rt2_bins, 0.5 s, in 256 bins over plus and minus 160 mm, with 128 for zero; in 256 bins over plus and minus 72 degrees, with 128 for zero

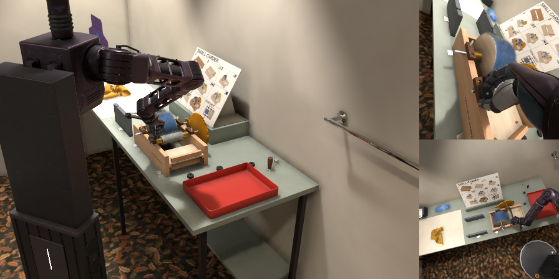R 470 -41 129, -1 0 -100, 99 12 -1, 21, tips 12 22 104, 20 55 106, 5 56 106, -9 36 47, -18 35 43. Base. Camera -933 -845 963, 82 32 -47, 37 -93 1

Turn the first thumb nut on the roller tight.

0 128 128 128 128 128 128 133 126 115 130 129 143 129 128 141 129 128 128 131 128 127 130 128 128 128
